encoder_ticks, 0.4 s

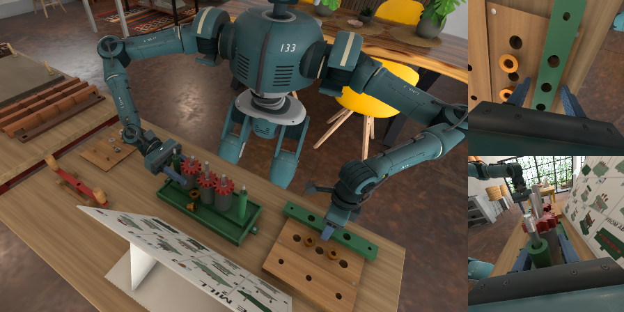R joints 79 58 -111 103 8 33 -125, 446 -98 902, 16 96 -21, 99 -16 3, 47. L joints 77 68 -90 113 79 -80 -54, 408 318 844, 3 1 -100, -99 16 -2, 60. Torso joints 360. Base. Camera 846 181 1475, -66 -24 -72, -38 92 5
2946,2711,783,3215,2144,2428,621,47,2919,2827,1029,3330,2948,1136,1433,60,360,0,0,2048

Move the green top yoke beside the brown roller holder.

2890,2716,828,3203,2185,2466,574,37,2948,2809,1055,3377,2972,1082,1490,70,360,0,0,2048
